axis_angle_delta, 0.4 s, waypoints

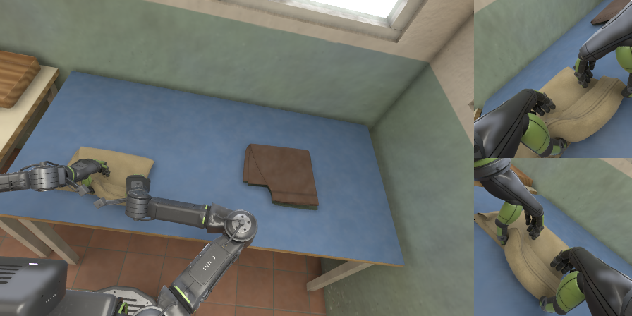R 455 -48 38, 9 15 -99, 96 24 12, 60, tips 15 9 124, 21 84 125, 4 85 125, -13 84 122, -28 86 109. L 485 75 38, 6 -14 -99, -94 33 -10, 60, tips 15 -9 124, 21 -84 126, 4 -85 125, -12 -85 122, -28 -87 109. Base. Camera 4 -277 983, 58 -11 -81, 6 -98 18

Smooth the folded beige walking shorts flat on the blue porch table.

right position: 0.3 0.0 0.0; rotation: -0.17 0.99 0.00 2.9; gripper: 6.0; thumb: 0.0 0.0 0.0; index: 0.0 0.1 0.0; middle: 0.0 0.1 0.0; ring: -0.1 0.0 0.0; little: 0.0 0.0 0.0
left position: 0.2 0.0 0.0; rotation: 0.14 0.97 0.18 2.4; gripper: 6.0; thumb: 0.0 0.0 0.1; index: 0.0 0.0 0.0; middle: 0.0 0.1 -0.1; ring: 0.0 0.0 0.0; little: 0.1 0.0 0.0
